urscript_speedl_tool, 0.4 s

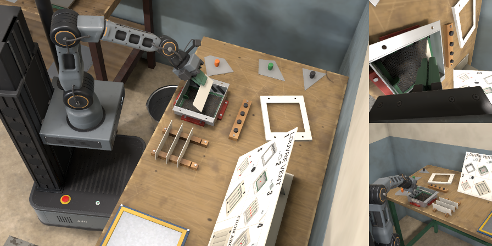R 74 1293 1106, 68 70 -20, 66 -71 -25, 1. Base. Camera 1386, 1 82 58, 100 -1 0

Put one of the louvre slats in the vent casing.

speedl(in_tool([-0.001, -0.001, 0.014, -0.01, 0.03, 0.01]), a=5)
rq_move(255)
set_base([0.000, 0.000, 0.000])
